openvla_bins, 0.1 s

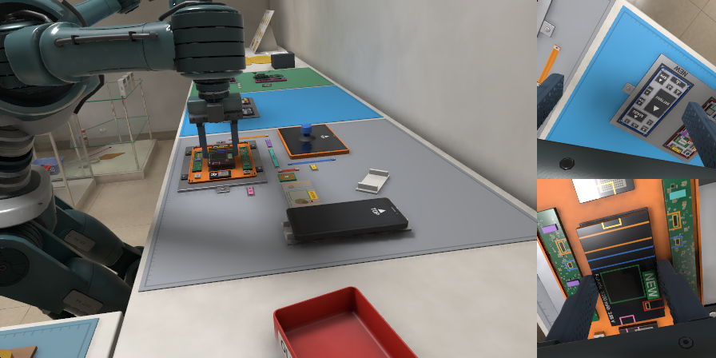R -107 -62 849, 5 90 42, 99 -10 9, 55. L -208 -347 1015, 6 91 42, -46 -35 81, 110. Base. Camera 1179, -6 -91 -42

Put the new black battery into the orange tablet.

128 129 128 127 129 125 109 128 128 128 128 128 128 255 128 128 128
